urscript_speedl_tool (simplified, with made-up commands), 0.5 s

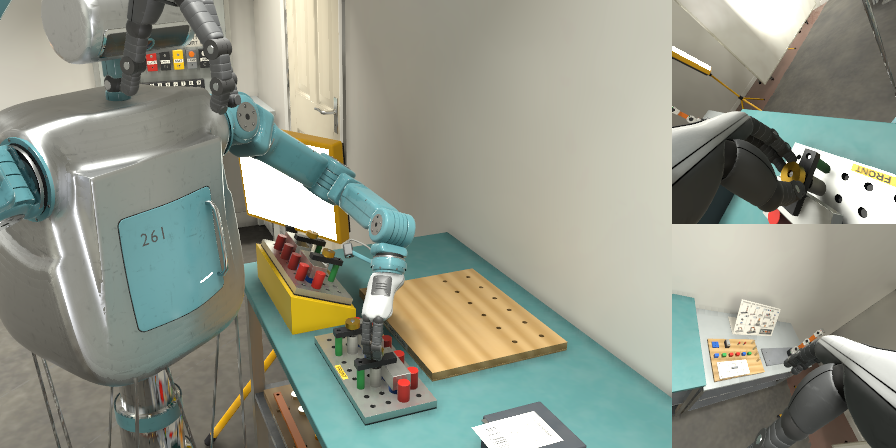R -142 106 597, 0 100 0, 84 0 -54, 96, tips 15 -12 123, 21 106 124, 4 106 125. L 62 669 1074, 1 100 0, 20 0 98, 21, tips 15 -28 124, 24 -63 125, 7 -64 125. Base. Camera 767, -1 37 93, 100 2 0

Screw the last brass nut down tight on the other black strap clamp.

right: speedl(in_tool([0.000, 0.000, 0.000, 0.00, 0.00, 0.00]), a=5)
right: rq_move(0)
right: set_thumb([0.000, 0.000, 0.000])
right: set_index([0.000, 0.000, 0.000])
right: set_middle([0.000, 0.000, 0.000])
left: speedl(in_tool([0.002, -0.001, -0.001, 0.01, -0.01, 0.87]), a=5)
left: rq_move(239)
left: set_thumb([0.000, 0.000, 0.000])
left: set_index([0.000, 0.000, 0.000])
left: set_middle([0.000, 0.000, 0.000])
set_base([0.000, 0.000, 0.000])
